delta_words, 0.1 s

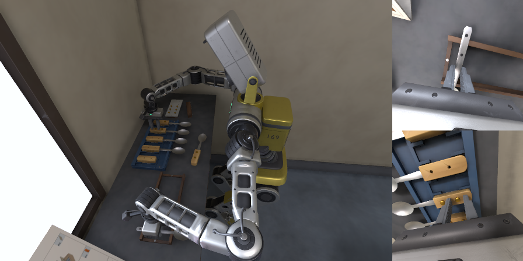R -254 737 878, 0 100 0, -99 0 13, 27. L -158 760 318, 0 100 0, 13 0 99, 13. Base. Camera 792, -2 66 75, 100 3 0

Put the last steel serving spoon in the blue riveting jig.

R right 8 up 8 near 1 L right 0 close 13 B500500500
